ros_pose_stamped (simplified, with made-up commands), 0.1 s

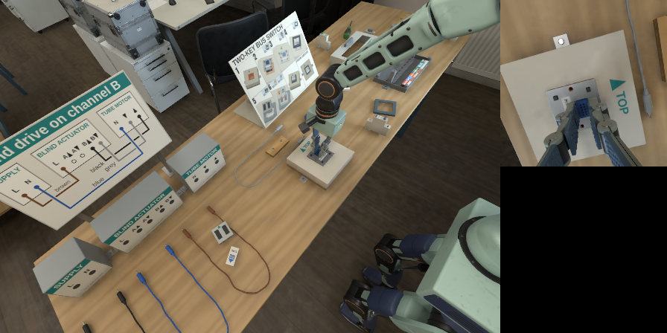R 509 -65 70, 0 0 -100, 100 0 0, 15. Base. Camera 284 413 743, 45 -34 -83, -72 -68 -12
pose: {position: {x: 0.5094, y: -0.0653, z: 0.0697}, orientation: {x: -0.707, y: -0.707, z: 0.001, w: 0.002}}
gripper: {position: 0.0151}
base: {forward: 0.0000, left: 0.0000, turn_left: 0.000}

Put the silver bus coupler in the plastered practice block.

gripper: {position: 0.0303}
base: {forward: 0.0002, left: 0.0002, turn_left: 0.000}
